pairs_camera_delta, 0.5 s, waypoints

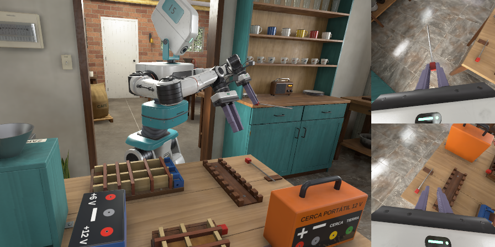R 222 22 960, 35 92 -14, -73 18 -66, 26. L 388 -120 1250, 47 88 -1, -49 25 -83, 19. Base. Camera 486, 4 -95 -31

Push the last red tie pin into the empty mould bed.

R: position x=+59 y=+84 z=+107 rotation rx=-1.1 ry=+22.3 rz=+6.8 | L: position x=+0 y=+0 z=+0 rotation rx=-0.1 ry=+0.0 rz=+0.1 grip=-19 | base forward=+0 left=+0 turn_left=+0.0
